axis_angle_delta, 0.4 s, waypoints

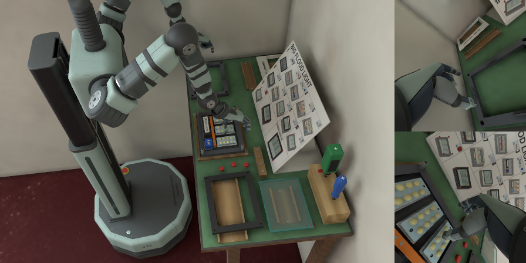R 479 -146 843, 1 -14 -99, 100 5 0, 70, tips 13 -1 105, 17 81 107, 3 83 105, -10 81 102. L 444 282 891, 0 -1 -100, -98 -20 0, 46, tips 13 0 104, 13 -82 105, 5 -36 63, -8 -34 55. Base. Camera 258 -968 1869, 6 64 -77, 98 -18 -8

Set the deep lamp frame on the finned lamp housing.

right position: -1.6 9.1 1.2; rotation: 0.11 0.03 0.99 28.4; gripper: 4.0; thumb: 0.0 1.7 0.0; index: 0.0 -1.2 -0.2; middle: 0.0 -1.8 0.0; ring: 0.0 -1.8 0.0
left position: 0.2 1.1 -1.6; rotation: -0.01 0.00 1.00 20.5; gripper: 2.1; thumb: 0.0 -1.9 0.0; index: 0.0 1.7 0.0; middle: 0.0 -0.1 0.0; ring: 0.0 0.0 0.0
base: 0.0 0.0 0.0
